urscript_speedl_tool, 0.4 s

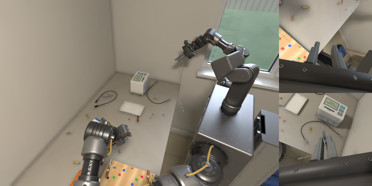R 336 564 1203, -64 76 12, -24 -35 91, 10. L -49 665 502, 39 77 51, 80 -56 23, 30. Base. Camera 939, 2 61 79, 100 -3 0

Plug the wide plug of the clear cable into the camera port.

speedl(in_tool([-0.124, -0.072, 0.188, 0.11, -0.20, 0.47]), a=5) # right
rq_move(255) # right
speedl(in_tool([0.000, 0.000, 0.000, 0.00, 0.00, 0.00]), a=5) # left
rq_move(185) # left
set_base([0.000, 0.000, 0.000])
